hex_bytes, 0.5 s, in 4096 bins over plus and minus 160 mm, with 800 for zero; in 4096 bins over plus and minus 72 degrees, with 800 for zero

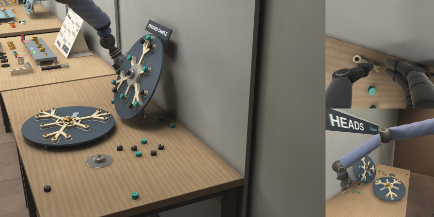R -145 762 2118, 51 85 -13, 47 -40 -78, 30, tips 0 -27 176, 15 25 178, -15 25 178. Base. Camera 822, -1 39 92, 100 2 0

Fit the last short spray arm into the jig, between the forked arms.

7D47CF912800800800CDE800800800800800800800800800800800800
